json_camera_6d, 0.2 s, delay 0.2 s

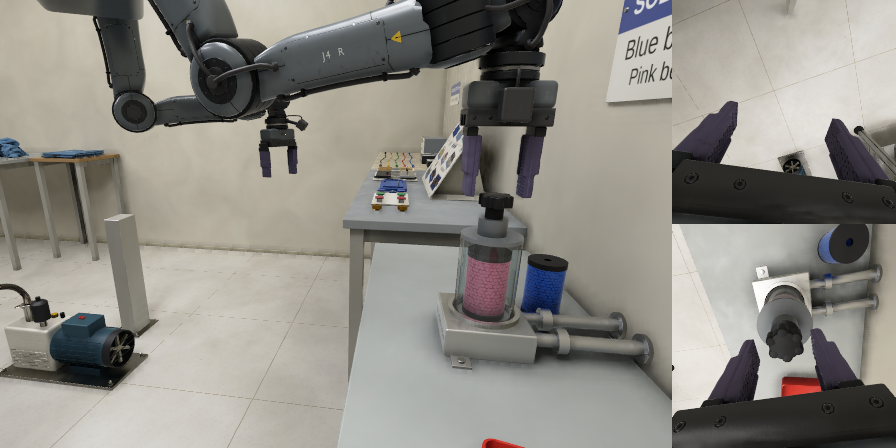R 201 -48 476, 0 96 27, 99 4 -13, 56. L -166 -156 1130, 3 97 23, -63 20 -75, 94. Base. Camera 297, 0 -96 -27
{"right": {"position": [0.201, -0.048, 0.476], "rotation": [0.137, -0.266, 0.954, 0.991, 0.039, -0.131], "gripper": 0.056}, "left": {"position": [-0.166, -0.156, 1.130], "rotation": [0.778, 0.119, -0.617, -0.628, 0.199, -0.752], "gripper": 0.094}, "base": [0.000, 0.000, 0.000]}

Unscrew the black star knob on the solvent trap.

{"right": {"position": [0.202, -0.028, 0.481], "rotation": [0.165, -0.265, 0.950, 0.986, 0.049, -0.158], "gripper": 0.016}, "left": {"position": [-0.166, -0.156, 1.129], "rotation": [0.778, 0.120, -0.617, -0.628, 0.200, -0.752], "gripper": 0.094}, "base": [0.000, 0.000, 0.000]}
